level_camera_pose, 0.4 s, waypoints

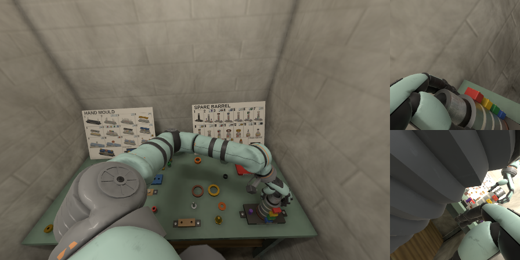R 213 625 -122, -2 93 36, -19 -36 91, 81, tips 13 -10 103, 18 89 104, 3 90 105. L 249 502 213, -1 100 -4, -95 0 31, 47, tips 14 -9 105, 20 -68 106, 5 -68 105. Base. Head 45 36. Camera 637, -3 63 78, 100 5 0
R553656220498593536481464591081t500500500i500500500m500500500 L562625303499600496405500531047t500500500i500500500m500500500 B500500500 E500500

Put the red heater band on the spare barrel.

L562625303499600496405500531059t500508500i500492500m500492500
